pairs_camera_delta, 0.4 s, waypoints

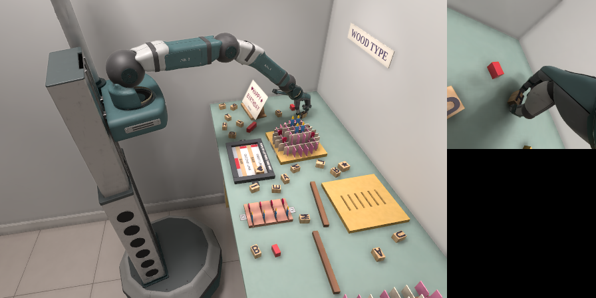R 389 -175 1386, 19 80 56, 78 -47 41, 18, tips 15 24 124, 15 70 126, 6 43 74. Base. Camera 824, -5 -75 -66

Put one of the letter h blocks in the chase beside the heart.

position x=+0 y=+0 z=+0 rotation rx=+0.0 ry=+0.1 rz=+0.1 grip=-17 thumb thumb_x=+0 thumb_y=+8 thumb_z=-2 index index_x=+1 index_y=-10 index_z=-2 middle middle_x=+0 middle_y=+0 middle_z=-2 | base forward=+0 left=+0 turn_left=+0.0
